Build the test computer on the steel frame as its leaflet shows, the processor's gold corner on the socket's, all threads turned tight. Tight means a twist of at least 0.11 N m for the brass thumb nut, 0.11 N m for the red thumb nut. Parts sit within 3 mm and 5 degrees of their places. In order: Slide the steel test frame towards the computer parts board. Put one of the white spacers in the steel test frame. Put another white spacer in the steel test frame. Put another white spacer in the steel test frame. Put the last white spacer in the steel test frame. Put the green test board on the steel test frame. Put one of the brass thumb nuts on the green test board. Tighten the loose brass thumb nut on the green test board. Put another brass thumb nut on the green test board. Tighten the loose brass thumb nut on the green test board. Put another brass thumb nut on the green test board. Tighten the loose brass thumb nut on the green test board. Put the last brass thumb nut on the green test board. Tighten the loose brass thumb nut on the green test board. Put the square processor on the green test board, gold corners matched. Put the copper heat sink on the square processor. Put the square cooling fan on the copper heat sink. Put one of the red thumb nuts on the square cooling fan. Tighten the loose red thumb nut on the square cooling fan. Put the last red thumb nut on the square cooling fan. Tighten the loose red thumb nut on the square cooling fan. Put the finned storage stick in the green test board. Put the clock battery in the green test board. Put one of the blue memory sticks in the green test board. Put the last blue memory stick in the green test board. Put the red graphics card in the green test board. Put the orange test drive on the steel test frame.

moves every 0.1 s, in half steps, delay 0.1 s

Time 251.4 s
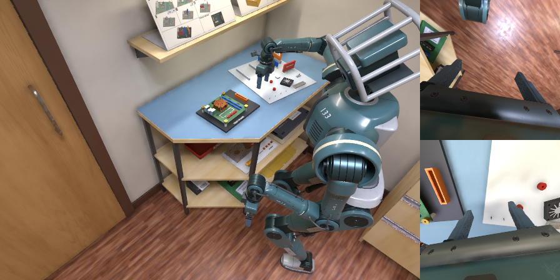C547 R568708543501600500559500581072e640659551 L538762384501600500469501405110e605733364

R611520568500494500500
R611520568500494500500
R602520563500492500500e581472461
R592520558e565480464
R570520546500496498500e544488474
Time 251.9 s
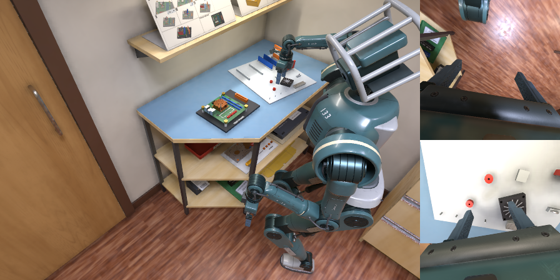C547 R598714562500600499554501584072e670649540 L538762384501600500469501405110e605733364

R553520533
R532516519
R515508509
hold
hold
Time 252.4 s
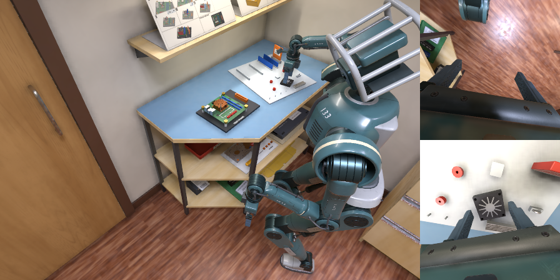C547 R606717566501600499553500585072e673648538 L538762384501600500469501405110e605733364

R500514500502498500500
R500526500
R500528500
R498520500
hold
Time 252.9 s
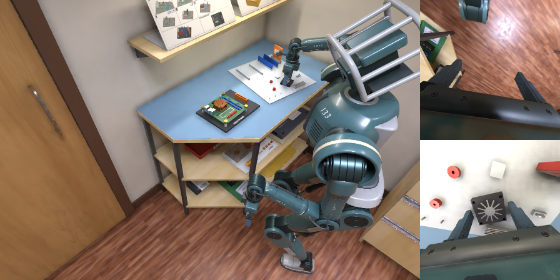C547 R606722566501600500552500585072e673648538 L538762384501600500469501405110e605733364

R500504500
hold
R500500500500500500478
hold
hold
R500500500
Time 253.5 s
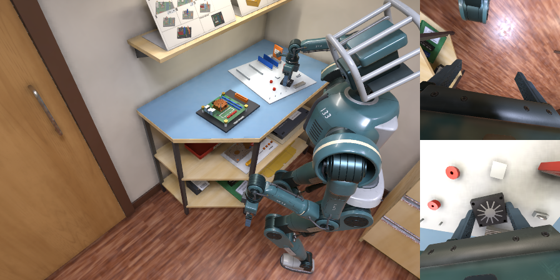C547 R606723566501600500552500585059e672648539 L538762384501600500469501405110e605733364

hold
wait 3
R498480498
R494460497
R476446484500494500500
R455442470500484500500
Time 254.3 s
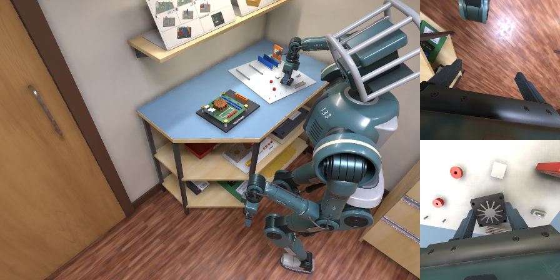C547 R605718566501600500552500586058e673647538 L538762384501600500469501405110e605733364

R425450453500472500500
R406462442500462500500
R396476435498456500500
R391484431498454500500
R389488430500454500500
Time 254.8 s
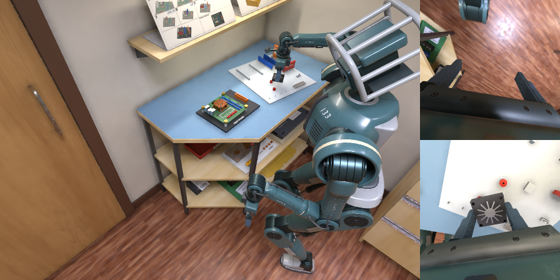C547 R583707552501600500524500597058e655654547 L538762384501600500469500405110e605733364

R389488430500454500500
R389486430500456500500e377528519
R387486430500456502500
R389486432500454502500
R391488431500454500500
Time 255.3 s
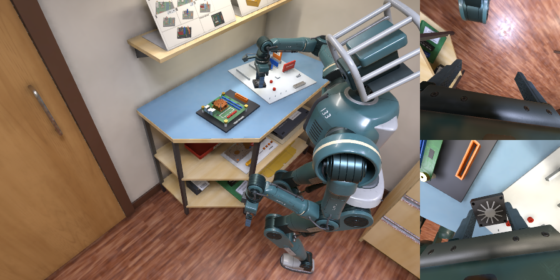C547 R554704534501600500483500599058e623661551 L538762384501600500469500405110e605733364

R391486431500456500500
R389486430500456500500
R391486431500454502500
R394488433500456502500
R404492440500460502500
